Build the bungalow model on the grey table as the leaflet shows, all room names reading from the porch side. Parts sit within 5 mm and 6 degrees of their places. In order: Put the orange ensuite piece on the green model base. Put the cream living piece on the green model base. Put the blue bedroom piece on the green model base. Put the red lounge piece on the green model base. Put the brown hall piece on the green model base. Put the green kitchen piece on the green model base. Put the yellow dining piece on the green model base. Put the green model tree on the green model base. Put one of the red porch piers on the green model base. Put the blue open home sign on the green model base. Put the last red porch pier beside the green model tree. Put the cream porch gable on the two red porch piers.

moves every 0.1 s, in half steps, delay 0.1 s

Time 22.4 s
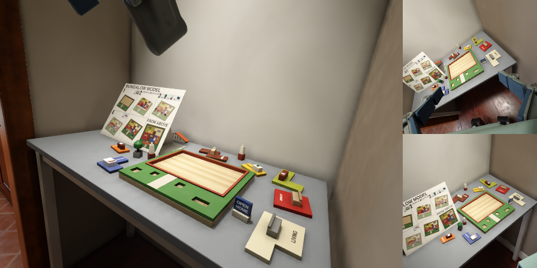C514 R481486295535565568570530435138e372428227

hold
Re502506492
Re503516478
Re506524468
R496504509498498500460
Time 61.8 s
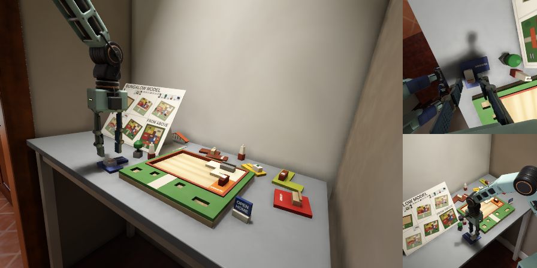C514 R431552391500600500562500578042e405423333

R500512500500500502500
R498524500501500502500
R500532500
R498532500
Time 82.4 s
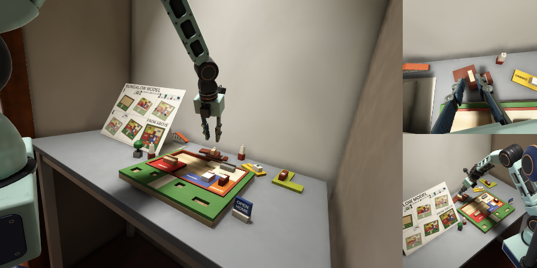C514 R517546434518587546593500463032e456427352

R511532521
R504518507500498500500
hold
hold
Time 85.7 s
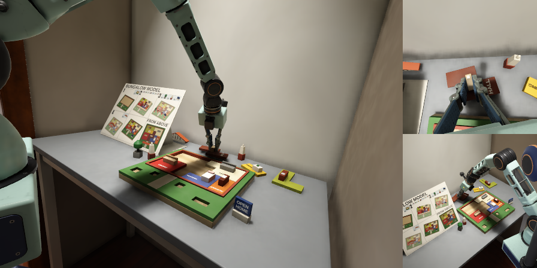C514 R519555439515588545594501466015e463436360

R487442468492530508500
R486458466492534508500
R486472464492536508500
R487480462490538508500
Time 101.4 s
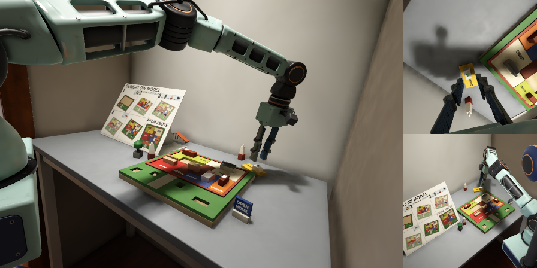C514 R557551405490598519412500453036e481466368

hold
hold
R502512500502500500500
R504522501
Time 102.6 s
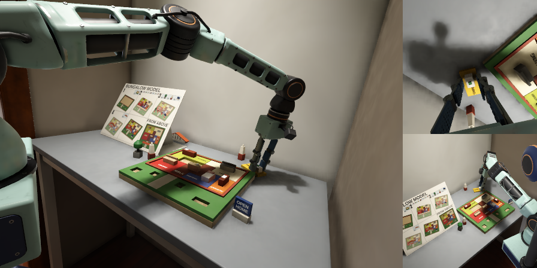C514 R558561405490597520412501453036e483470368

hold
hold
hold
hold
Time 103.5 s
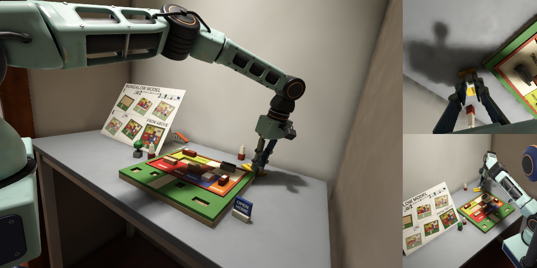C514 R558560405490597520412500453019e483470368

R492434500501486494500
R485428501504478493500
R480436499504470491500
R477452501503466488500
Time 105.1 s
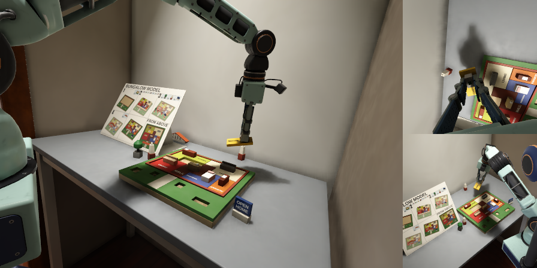C514 R540533405505597522490522403019e458439366

R477494501495464488500
R477494501495464488500
R478496499495466488500
R477496501493466488500
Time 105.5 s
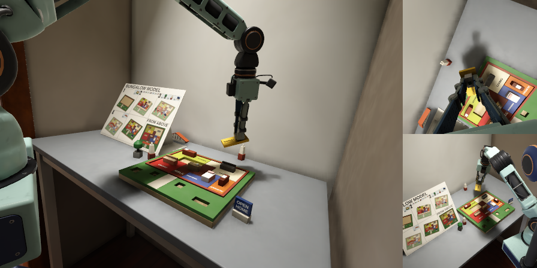C514 R535532405509597520518518403019e452435364

R477496501493464488500
R477496501492464490500
R477498501492466490500
R477500501490466489500
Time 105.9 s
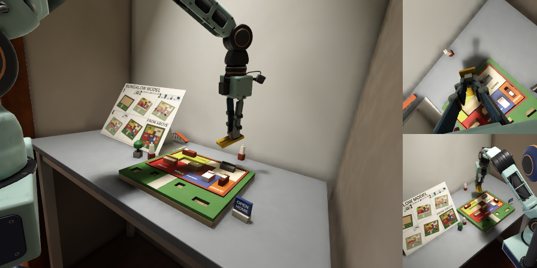C514 R530531405513598518545510411019e447431362

R477498501490464489500
R477498501490464491500
R477500501490466491500
R475502500489466493500
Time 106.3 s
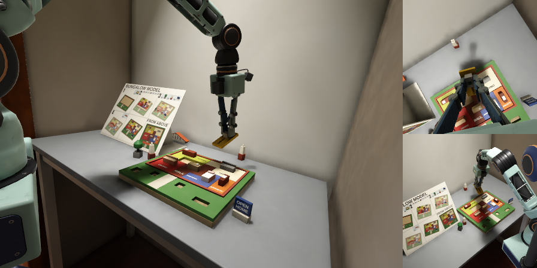C514 R525531405516598515567500426019e442428360

R477500501487464493500e475498502
R477500501487464493500e467502511
R477500501487466493500e467504511
R478500499487466493500e469506511
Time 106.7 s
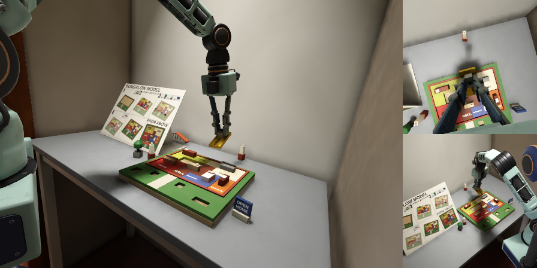C514 R520532405519598511584490447019e437427360

R478502499487464495500e469506511
R477502501487464495500e471508511
R477504501486466497500e471508511
R477504501486466497500e472510512
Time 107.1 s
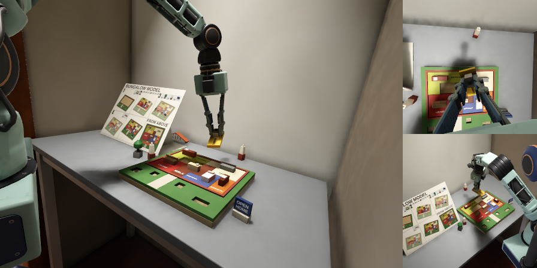C514 R515532405521598507595482473019e430428362

R477504501486464497500e472510512
R475504500486464499500e471512511
R475504500486466499500e473512510
R477506501486466499500e480508507
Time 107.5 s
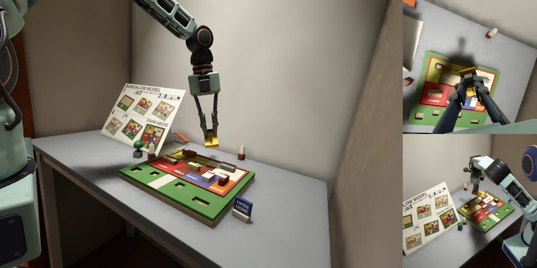C514 R510533405521598503598478502019e424430364

R477508501485464501500e479510509
R477508501485464501500e481510510
R477508501487466501500e482508506
R478510499487466503500e481512510
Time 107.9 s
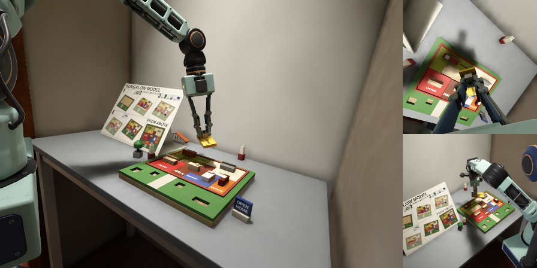C514 R505535405522598498593480530019e419432366

R475512500485464503500e484510508
R475514500485464503500e484512508
R475516500486466505500e483516510
R477520501486466505500e490512508
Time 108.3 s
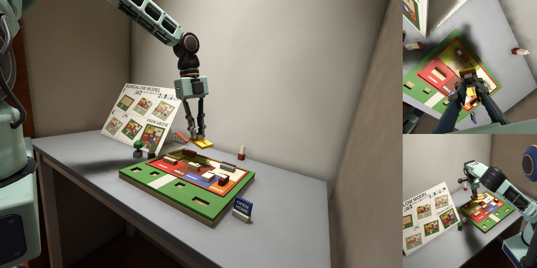C514 R499537405521598494582486556019e415435368

R479524501486464505500e497504505
R477530501488466505500e494510509
R480538499490468506500e490522516
R482546500490472506500e493524519
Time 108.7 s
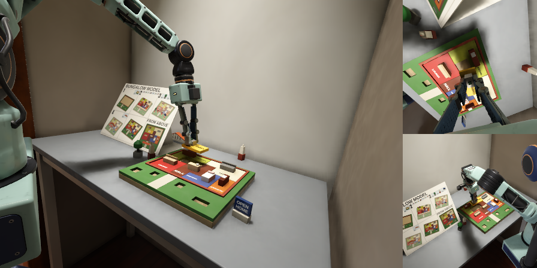C514 R495543405519598490565495576019e414437370

R487546501493482504500
R494538501497490503500
R498520500
R500506500
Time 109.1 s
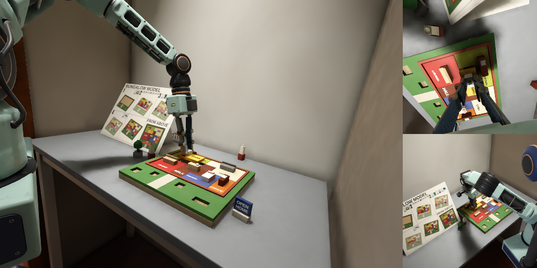C514 R492552405518598488555500584019e414442374

hold
hold
hold
R500504498
R500508498501500502500
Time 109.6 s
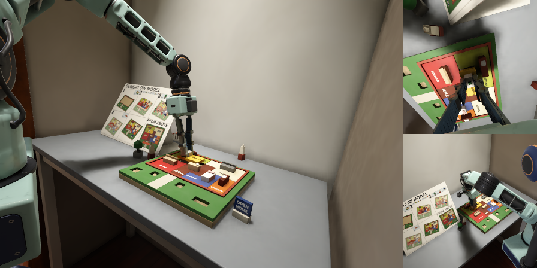C514 R492553405518598488555500584019e414442374

R500510498
R502508500
R500508500
R500508500
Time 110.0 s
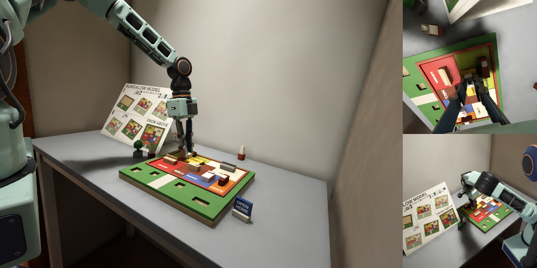C514 R492555405517598489555500584019e415442374

R500508500
R502508500
R500508500
R500508500500500500510
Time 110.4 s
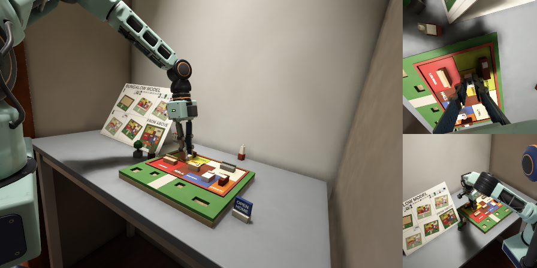C514 R492557405517598489555500584019e415443375

R500506500500500500509
R500502500
hold
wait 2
R500480500
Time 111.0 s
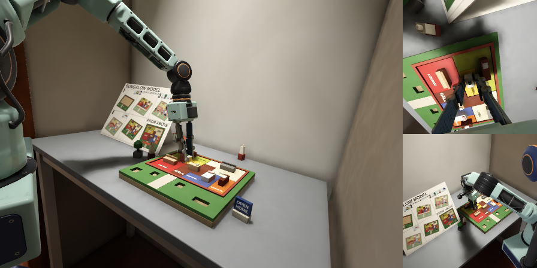C514 R492557405517598489555500584028e416443375

R498456500
R487436501503508495500
R477432503507516489520
R464446506510524486500
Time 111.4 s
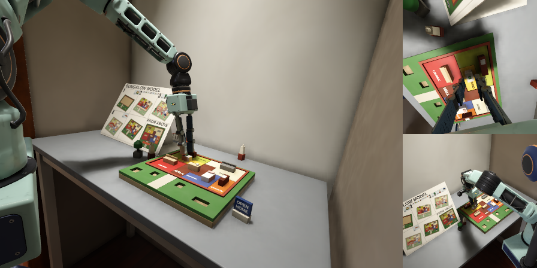C514 R491549405518598490557498582028e413439372

R457464506514528485500
R455480506518528486500
R455488506522528487500e430500467
R455492506523528489500
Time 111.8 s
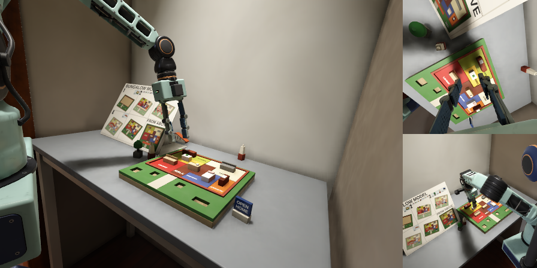C514 R483540406527596496570483569048e399435364

R455494506525526492500
R457496506526526496500
R457498506527524498500
R459500507529522501500
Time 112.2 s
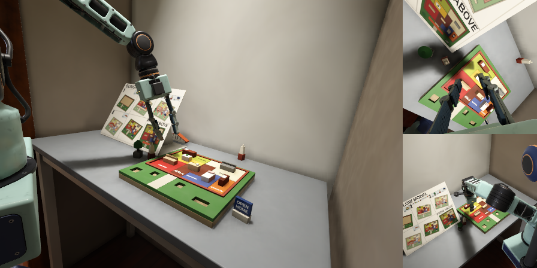C514 R473539408533594508581467548048e386435355

R460500505530522505500
R460502505531522509500
R460502505528522511500
R459502507528520513500
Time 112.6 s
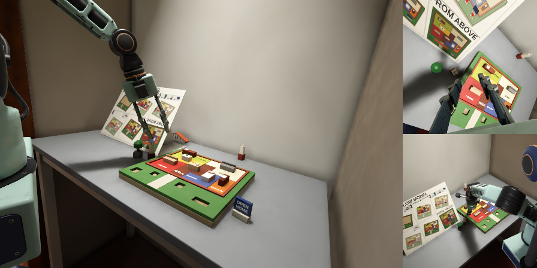C514 R464539409533592523589462525048e382430345

R459502507527518515500
R461504507526518521500
R463508508525518523500e557456468
R463510508525518526500e579454472
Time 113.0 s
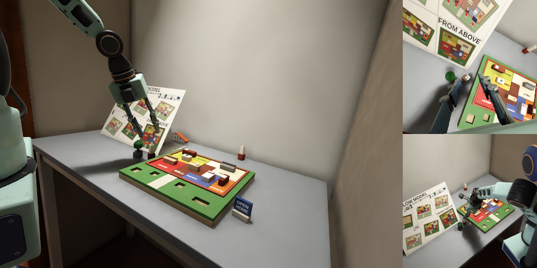C514 R455539410527589537595470504048e386423336

R461510507520516527500
R468512507516514527500
R470516507515512524500
R479520509510508519500
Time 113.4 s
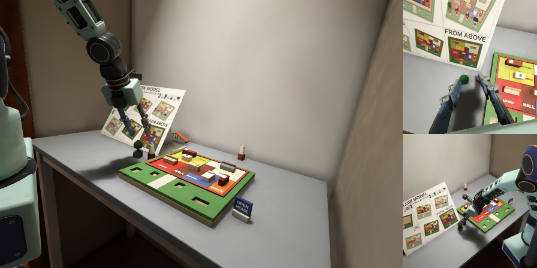C514 R447542412515586548599489488048e401415332

R487520509505504512500
R494512507502502507500
R498504500
hold
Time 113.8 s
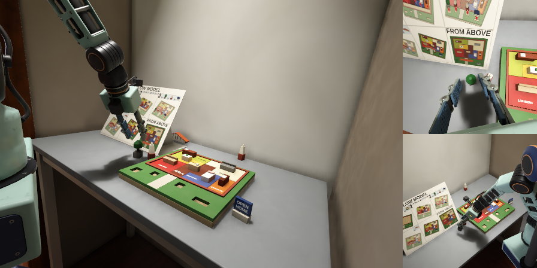C514 R444545413509585552599500483048e399417337

R500500500
R500502502
R503514503502500500500
R505526505
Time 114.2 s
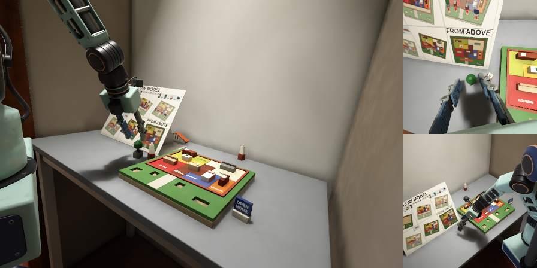C514 R444545413509585552599500483048e399418337

R504534509
R504534511
R502530509
R501524506
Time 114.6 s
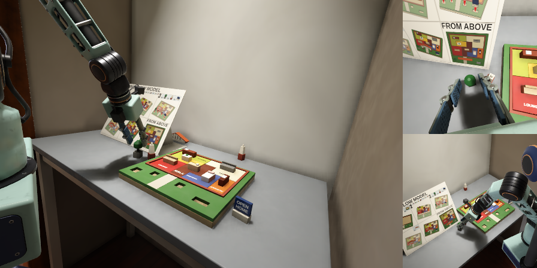C514 R445552415509584553599500483048e393425347

hold
R500504500
hold
R500500500500500500460
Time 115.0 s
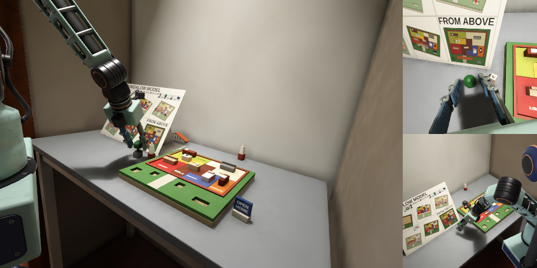C514 R445555416509584553599500483048e391428350

R500500500500500500460
R500500500500500500460
R500500500500500500463
hold
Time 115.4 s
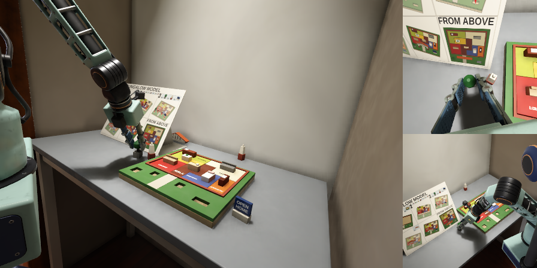C514 R445555416509584553599500483031e391428350

hold
hold
hold
Re513490497
Re543476494
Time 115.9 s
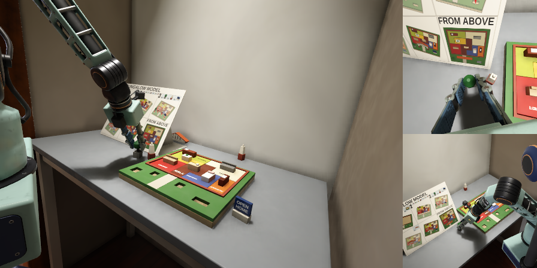C514 R445555416509584553599500483030e391428350

Re562466490
Re566468489
Re562474490
Re556478491
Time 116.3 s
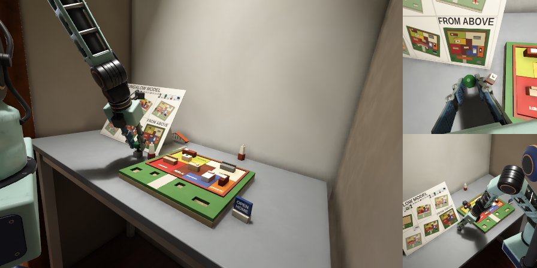C514 R445555416509584553599500483030e402423349

Re551482492
Re547484491
R500482498498502501500
R499464496497504503500
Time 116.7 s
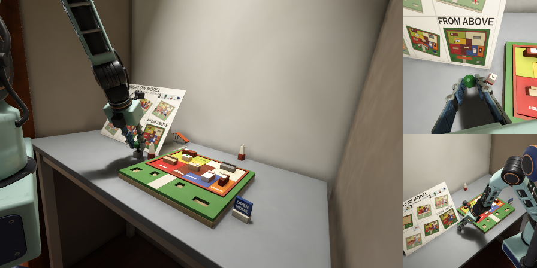C514 R445555416509584553599500483030e413419347

R500456490494514507500
R504462482492526508500
R507472479489532510500
R508480477489534510500
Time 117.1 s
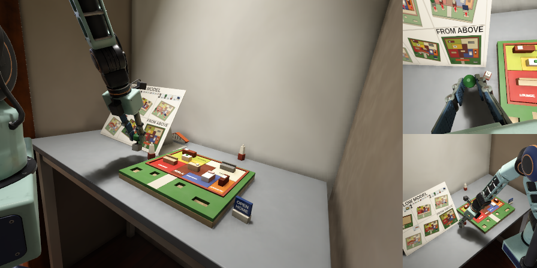C514 R446546413512587547595504469030e422412335

R509484478489536510500
R504490476490536508500
R503494478490534506500
R503494478490536506500
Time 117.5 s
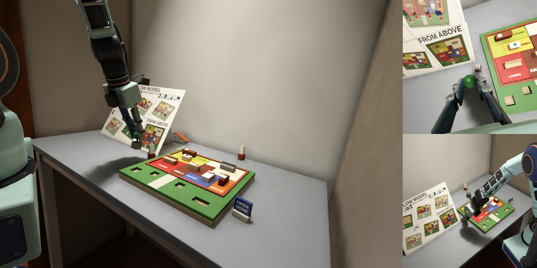C514 R447543408517592536583506445030e430410329

R506494477490536506500
R506496477491536504500
R506498477491538502500
R508498477494538501500
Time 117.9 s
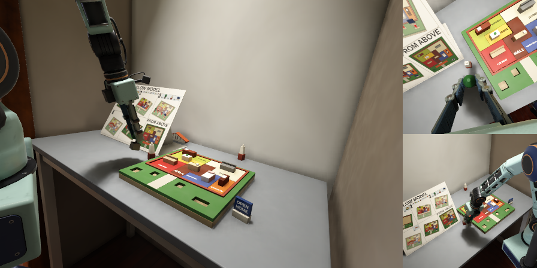C514 R448542403522594524564505424030e429410328

R508500477494536499500
R508500477494536499500
R505500479494538499500
R508500477495538497500
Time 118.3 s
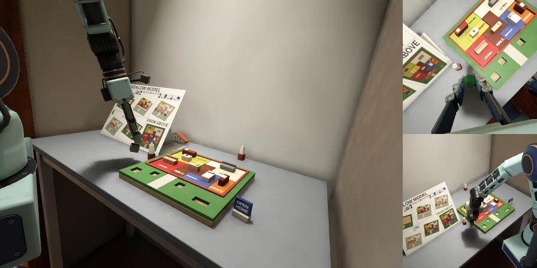C514 R450542398528595513540501408030e428410329

R508500477495536495500
R506500477495538495500
R506502477496538493500
R506502477496536493500
